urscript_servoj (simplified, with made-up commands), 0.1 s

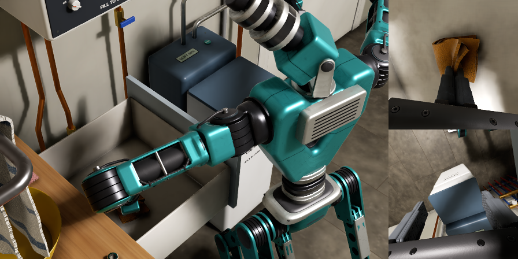R joints 103 52 -84 117 -76 101 -113, 380 -195 1018, 0 0 -100, 0 100 0, 94. L joints 62 88 -117 115 27 -20 143, 311 388 688, 43 -14 -89, -87 22 -45, 6. Torso joints 152. Camera -669 788 2041, 59 -38 -71, -54 -84 0
right: servoj([1.7908, 0.9024, -1.4597, 2.0357, -1.3182, 1.7600, -1.9764])
right: rq_move(0)
left: servoj([1.0782, 1.5436, -2.0436, 2.0030, 0.4777, -0.3507, 2.4950])
left: rq_move(240)
set_torso([0.152])

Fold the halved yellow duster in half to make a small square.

left: servoj([1.0961, 1.5390, -2.0345, 2.0131, 0.5490, -0.3854, 2.3872])
left: rq_move(238)
